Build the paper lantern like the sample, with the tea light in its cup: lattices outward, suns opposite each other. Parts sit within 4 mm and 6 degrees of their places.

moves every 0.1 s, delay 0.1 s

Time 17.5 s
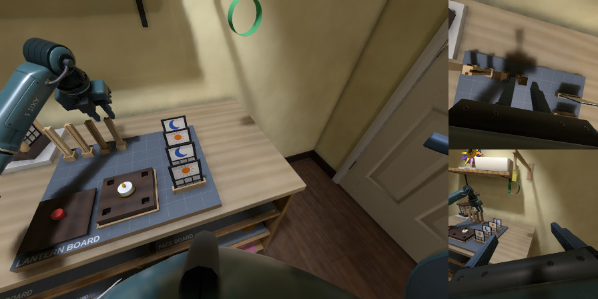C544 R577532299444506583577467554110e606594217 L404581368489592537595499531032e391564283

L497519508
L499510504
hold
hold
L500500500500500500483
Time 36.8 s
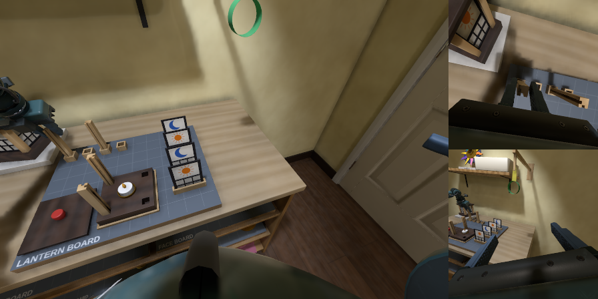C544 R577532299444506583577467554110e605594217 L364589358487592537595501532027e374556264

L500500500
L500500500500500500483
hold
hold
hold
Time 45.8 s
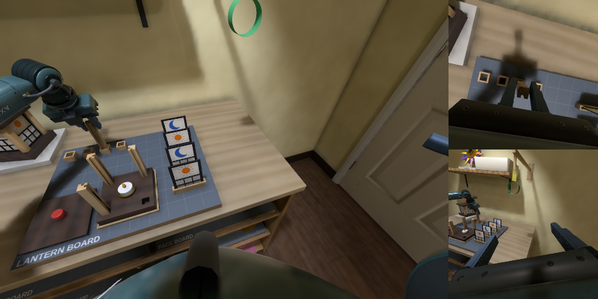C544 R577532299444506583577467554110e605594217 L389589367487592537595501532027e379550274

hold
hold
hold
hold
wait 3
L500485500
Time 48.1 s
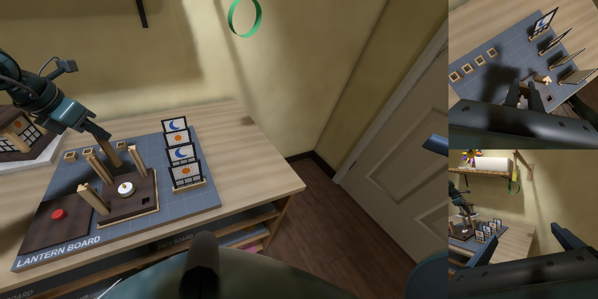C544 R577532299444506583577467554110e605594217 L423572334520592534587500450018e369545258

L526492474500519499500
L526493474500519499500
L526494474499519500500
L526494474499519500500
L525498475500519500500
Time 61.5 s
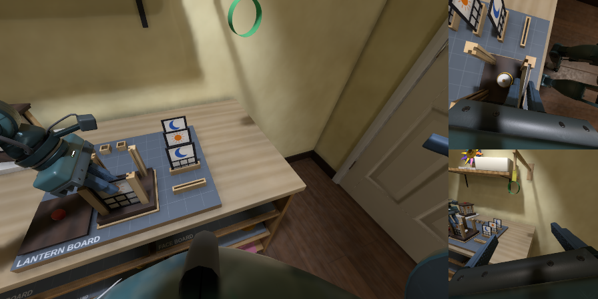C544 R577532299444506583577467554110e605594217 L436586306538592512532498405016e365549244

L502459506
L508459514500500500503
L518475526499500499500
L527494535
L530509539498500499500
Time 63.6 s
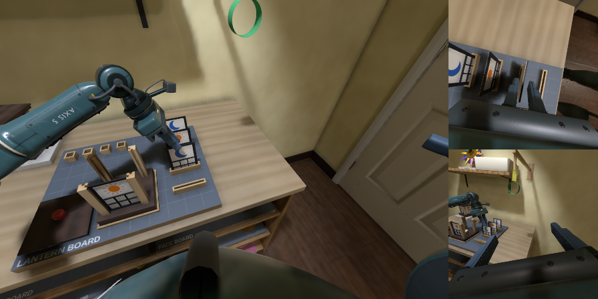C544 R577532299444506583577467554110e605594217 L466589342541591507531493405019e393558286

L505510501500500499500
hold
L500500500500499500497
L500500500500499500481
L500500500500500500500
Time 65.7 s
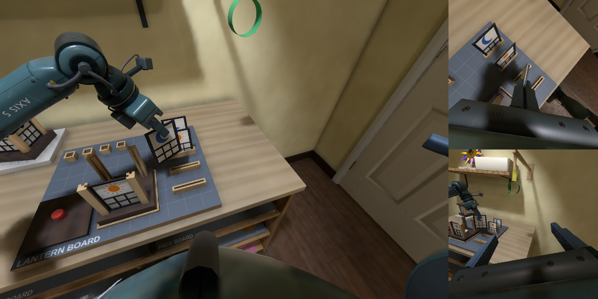C544 R577532299444506583577467554110e605594217 L459572337529591529578496437003e386549282

L487485490500481501500
L487485490500481501500
L488485490500481501500
L488485490500481501500
L488485490500481501500
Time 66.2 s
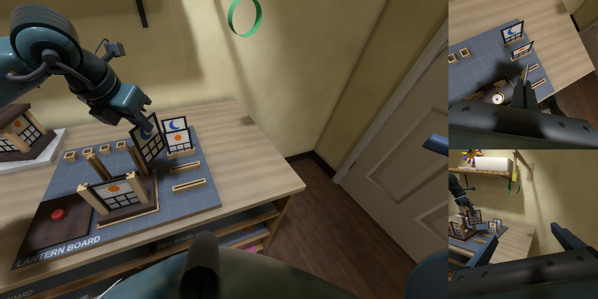C544 R577532299444506583577467554110e605594217 L453563332515591538595497468003e383544280

L488485490500481501500
L488485490500481501500e498485497
L487485489500481500500e497477495
L487485489500481501500e496472493
L488486489500482501500e497471492
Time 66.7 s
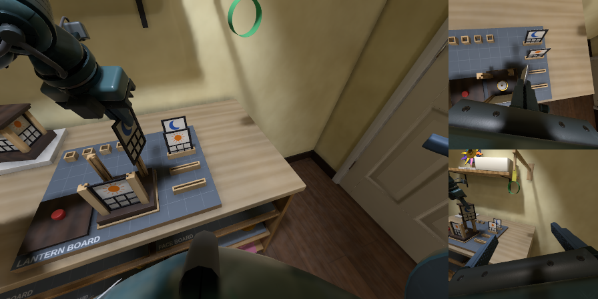C544 R577532299444506583577467554110e605594217 L446555326500591541600499503003e382536278

L490492491500483501500e498476493
L491499492499485500500e498482493
L494507495499488500500e498489495
L498512498500492500500e499496498
L500509500
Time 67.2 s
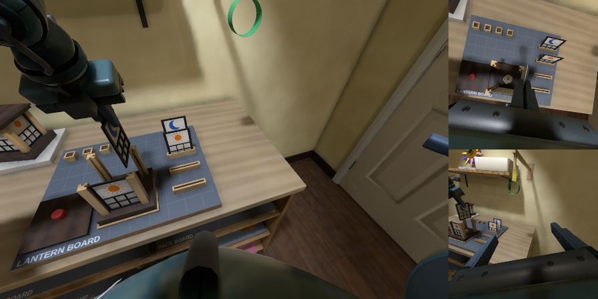C544 R577532299444506583577467554110e605594217 L441554322488591539595500531003e380525275

hold
hold
L500500500
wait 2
L499501501
L499503501500499500500
L499504501
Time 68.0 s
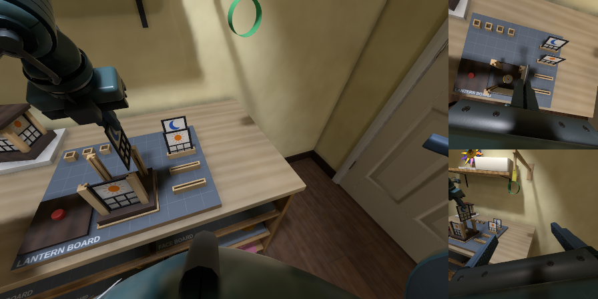C544 R577532299444506583577467554110e605594217 L441556322487591539595500532003e380525275

L499505502500499501500
L499505501
L500505500
L500504500
L500505500
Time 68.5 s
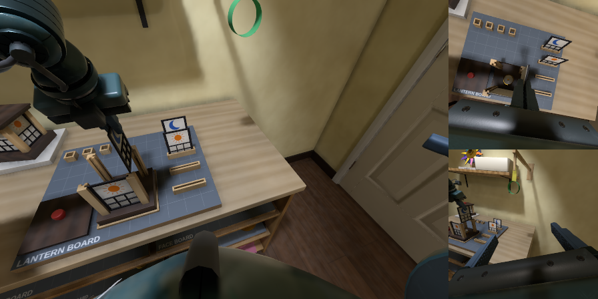C544 R577532299444506583577467554110e605594217 L441558323486591539594501533003e380526275

L500505500
L500505500
L500503500
hold
hold
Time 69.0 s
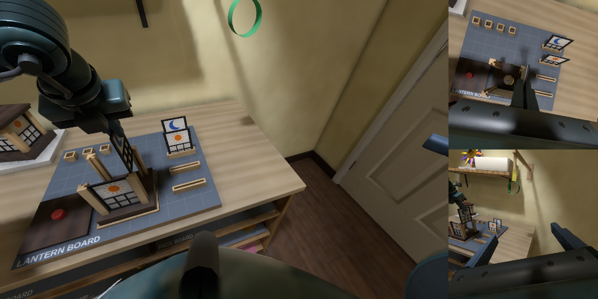C544 R577532299444506583577467554110e605594217 L441561323486591539594501533003e380527275

L500512500
L500524500
L500531500
L500531500
L500531500
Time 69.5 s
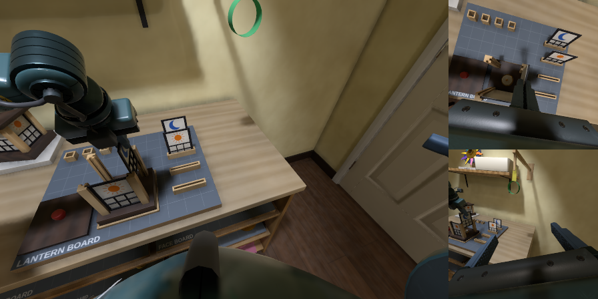C544 R577532299444506583577467554110e605594217 L441571323486591539594501533003e379531275

L500531500
L500526500500500499500
L500520500
L500515500
L500511500
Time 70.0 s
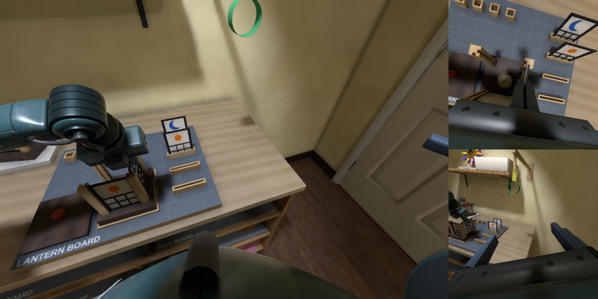C544 R577532299444506583577467554110e605594217 L441585323486591539594500533003e378538274

L500506500
hold
hold
L500501500500501500513
hold
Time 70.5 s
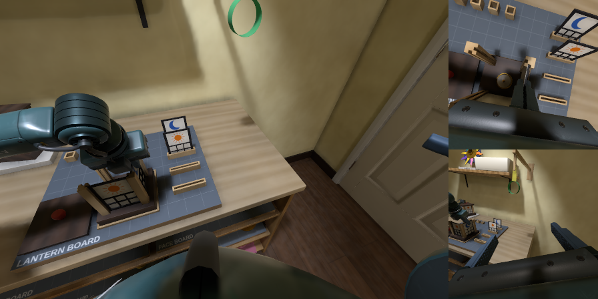C544 R577532299444506583577467554110e605594217 L440587323486591539594500533004e378540274

L500500500500500500500
hold
hold
hold
hold
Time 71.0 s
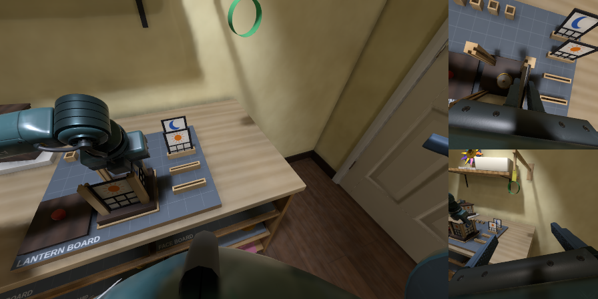C544 R577532299444506583577467554110e605594217 L440587323486591540594500533016e378540274

L502484499500501500500e500489500
L503468500500503500500
L504466507500509500500
L504474516500515499500
L503487522500518499500
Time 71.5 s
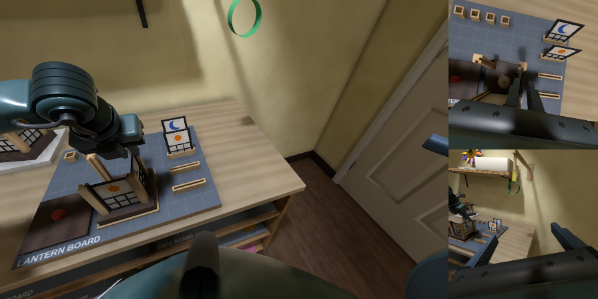C544 R577532299444506583577467554110e605594217 L442576325490591541597500524016e378535274

L503498524500519499500
L504503525500519499500
L504504525501519499503
L504504524501519499500
L504504524501519499500
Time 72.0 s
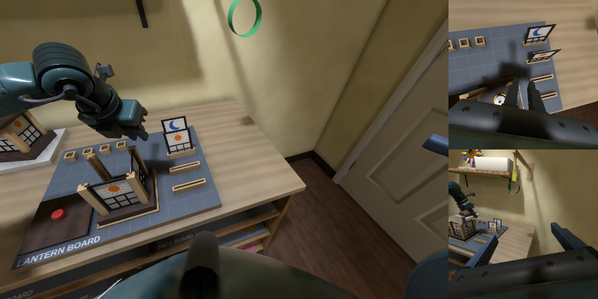C544 R577532299444506583577467554110e605594217 L444575338507591541599498489019e378536274

L504504524500519499500
L504504524500519499500
L504503523501519499500
L503504523501519499500
L503504523501519499500
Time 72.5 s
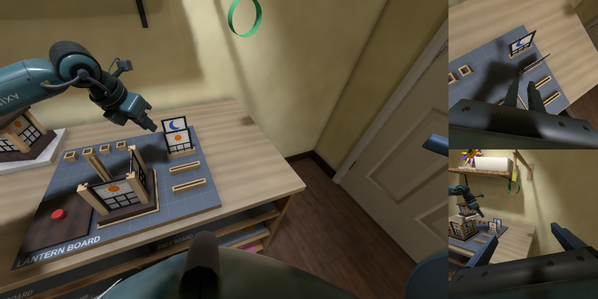C544 R577532299444506583577467554110e605594217 L446577350523591536589496455019e381539278

L504504523501519499500
L504504523500519499500
L503503523500520499503
L503503523501520499500
L503504522501519499500
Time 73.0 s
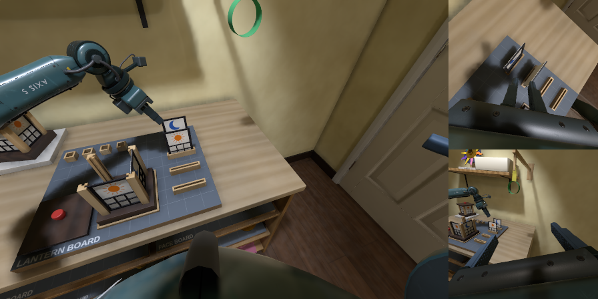C544 R577532299444506583577467554110e605594217 L448579363536590525567494426022e388541285

L503504522501519499500
L502504523501519499500
L502504522500517500500
L503505518500515500500
L505508512501510500500
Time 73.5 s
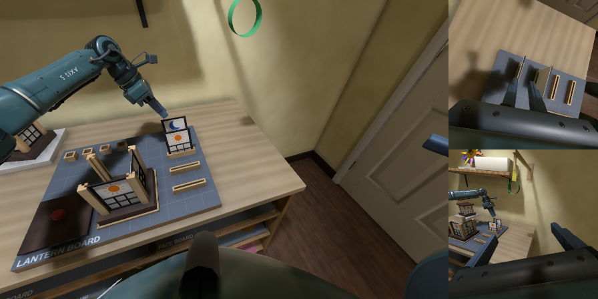C544 R577532299444506583577467554110e605594216 L450581375544589511539492408022e403542296

L505512508501505500500
L503509504
hold
hold
L499500500
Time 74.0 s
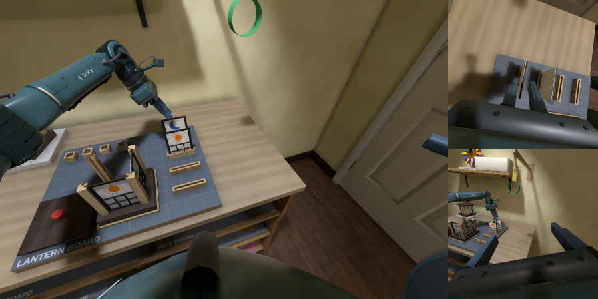C544 R577532299444506583577467554110e605594217 L452585377545589509532493405022e411543299

hold
hold
L504511501500500500497
L509521502500500500495
L510523502
L508517502
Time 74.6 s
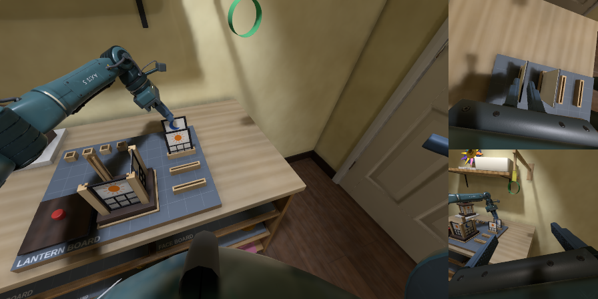C544 R577532299444506583577467554110e605594217 L453589378545589509532493406017e412545300

L505509501
hold
hold
L500500500500500500483
hold
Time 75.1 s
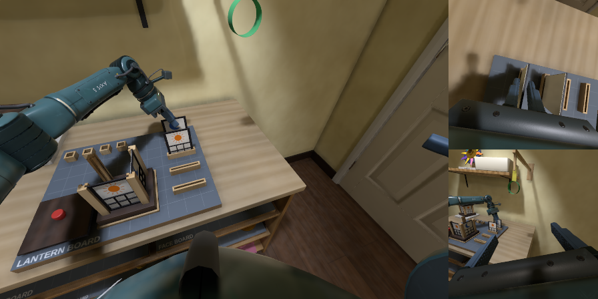C544 R577532299444506583577467554110e605594217 L456594378545589509532493406017e414547300

hold
hold
hold
hold
L500485501
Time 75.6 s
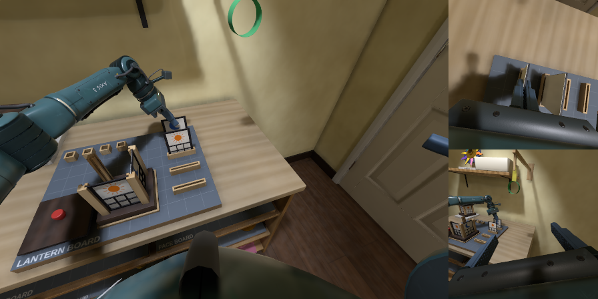C544 R577532299444506583577467554110e605594217 L456594378545589509532493406003e414547300

L499470501500501500500
L500461500500507500500
L500461499501513501500
L500461497501517501500
L498462494501519500500
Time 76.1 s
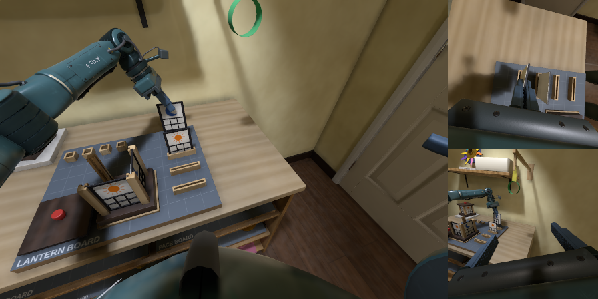C544 R577532299444506583577467554110e605594216 L455577378545589504520494402003e418539302

L495467487500520500500
L491472481500519500500
L486479474501519500500
L482485467501519499500
L480489462500519499500
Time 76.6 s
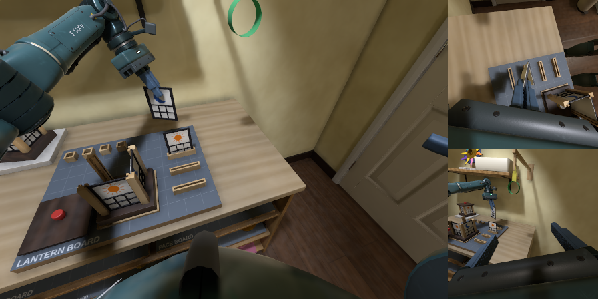C544 R577532299444506583577467554110e605594217 L451562369544589489484496401003e423529303

L480490461500519499500
L481491461500519500500e464497482
L480491461500519500500e467490481
L480490461500520499500e470488479
L480491462500519499500e473487479
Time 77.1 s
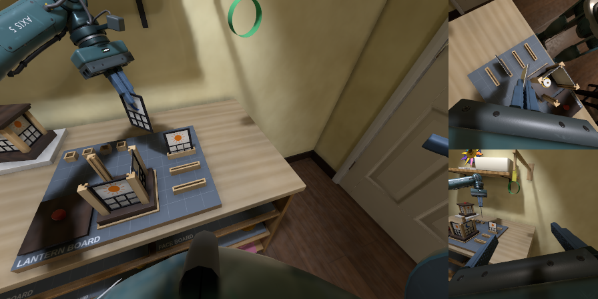C544 R577532299444506583577467554110e605594217 L440556348538589475450497413003e401529294

L479491462500519500500e475486477
L479490461500519500500e477486477
L479490461500519499500e479485477
L479491462500519499500e481484476
L479491462500520500500e483480473
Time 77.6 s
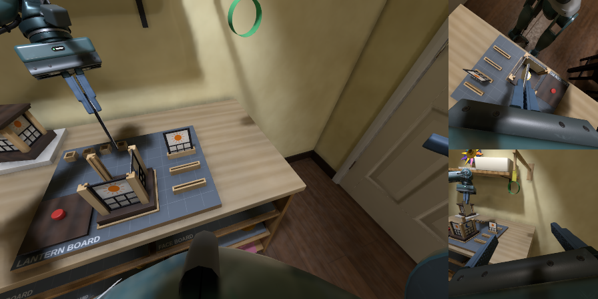C544 R577532299444506583577467554110e605594217 L428551328529589463423498436003e387521281

L480493464500519500500e486478472
L483502470500517500500e488488478
L487512478500515500500e489500484
L492518488500511500500e494501492
L497517495500507500500e498498496
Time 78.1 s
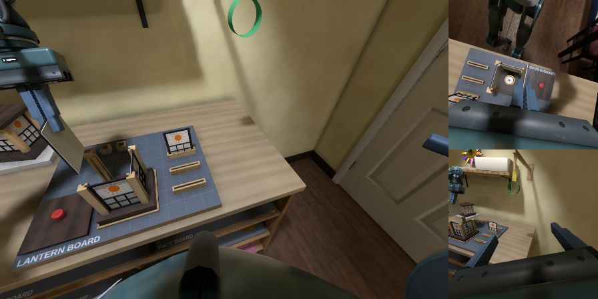C544 R577532299444506583577467554110e605594217 L419552312516589457407499464003e379515269

L499511499e500498499
hold
hold
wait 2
L501501500
L501503501
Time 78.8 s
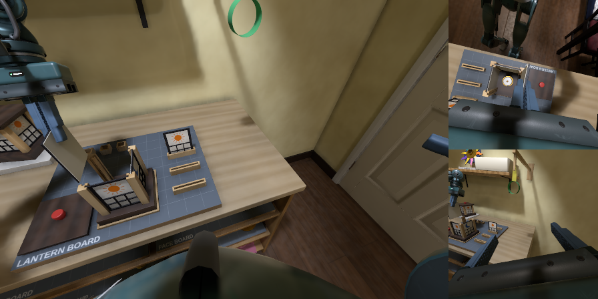C544 R577532299444506583577467554110e605594217 L419556311514589456405499467003e379514268

L500504501
L500504501500499500500
L500505500
L500505500
L500505500
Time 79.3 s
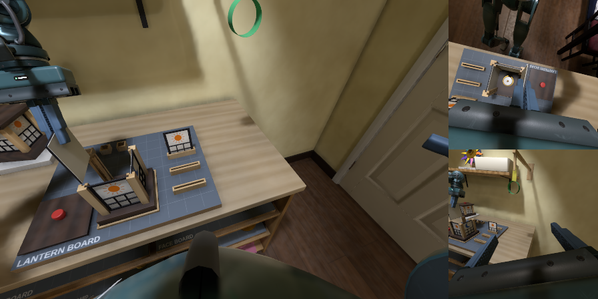C544 R577532299444506583577467554110e605594217 L419558312515589456406499467003e379515268

L500504500
L500504500
L500505500
L500504500
hold
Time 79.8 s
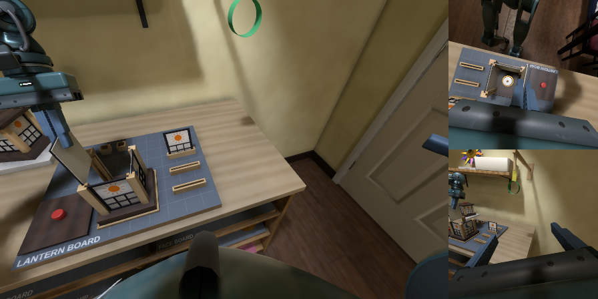C544 R577532299444506583577467554110e605594217 L419560312515589456406499467003e378516268

hold
L500512500
L500524500
L499530500
L499531501e498509501
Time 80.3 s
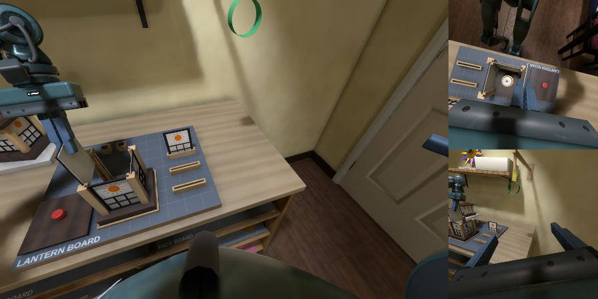C544 R577532299444506583577467554110e605594217 L419566312515589456406499467003e378518268

L500532501e498508500
L500531500e498510501
L500527500500499500500e498510501
L500521500e499507501
L500515500e500503501
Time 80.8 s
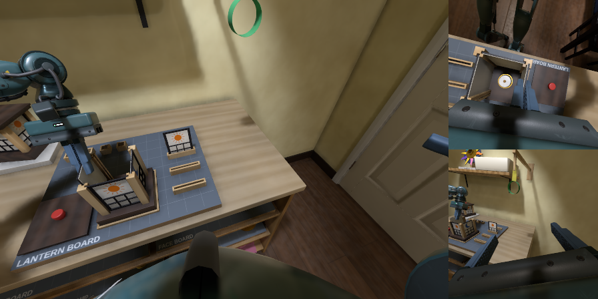C544 R577532299444506583577467554110e605594217 L419582312515589456406499466003e377524269

L500510500e500503501
L500506500
hold
hold
L500500500
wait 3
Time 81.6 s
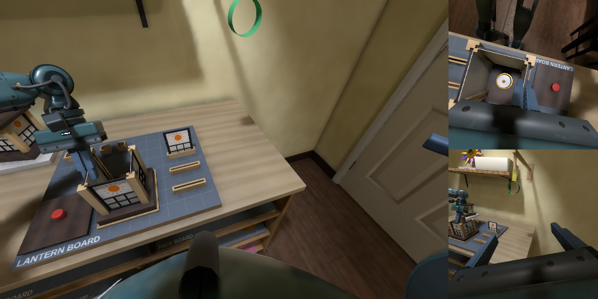C544 R577532299444506583577467554110e605594217 L419586312515589456406499466003e377525270

L500500500500500500513
hold
hold
hold
hold
hold
